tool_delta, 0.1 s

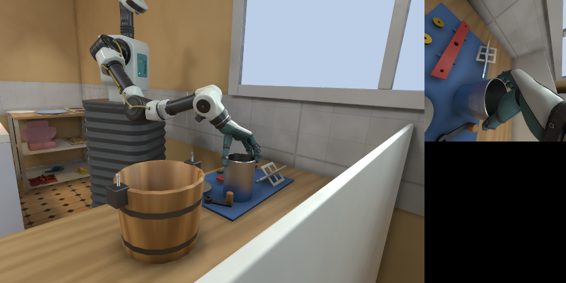R 103 237 732, 17 94 -30, 87 0 49, 95, tips 11 -14 121, 21 97 125, 3 96 125, -14 90 123, -28 95 107. Base. Camera 366, 1 23 97, 100 -4 0

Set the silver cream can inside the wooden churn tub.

R500501501500500500485t497513503i499489501m500490500r501490500l500498501 B500500500
